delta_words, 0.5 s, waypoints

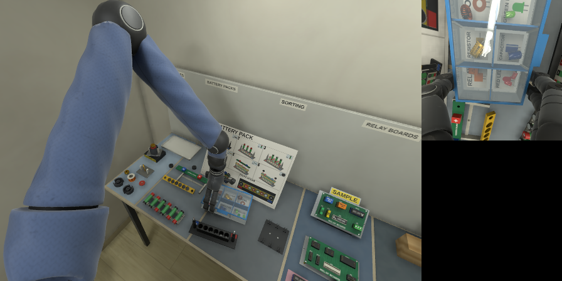R 29 810 539, 0 100 0, -37 0 -93, 132, tips 0 -79 178, 15 76 178, -15 75 178. Base. Camera 845, 1 65 76, 100 -1 0

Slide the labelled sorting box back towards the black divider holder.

R right 26 near 20 cw 5 close 15t500511502i500490501m500491501 B500500500
